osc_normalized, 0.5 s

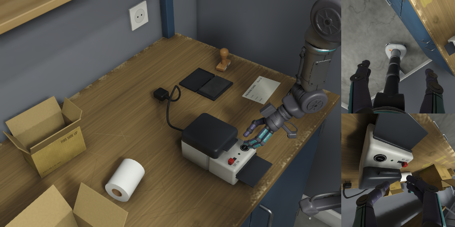R 284 -413 121, 74 3 -67, 10 98 16, 26, tips 0 -19 96, 8 18 97, -8 18 97. L 276 -20 350, 0 0 -100, 0 -100 0, 83, tips 0 50 96, 8 -49 97, -8 -49 97. Camera 482 213 794, -2 -74 -67, -100 8 -6

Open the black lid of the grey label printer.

[0.007, 0.003, -0.061, 0.024, -0.058, 0.000, 0.37, 0.000, 0.000, 0.000, 0.000, 0.000, 0.000, 0.000, 0.000, 0.000, 0.000, 0.000, 0.000, 0.000, 0.000, 0.000, -1.00, 0.000, 0.000, 0.000, 0.000, 0.000, 0.000, 0.000, 0.000, 0.000]
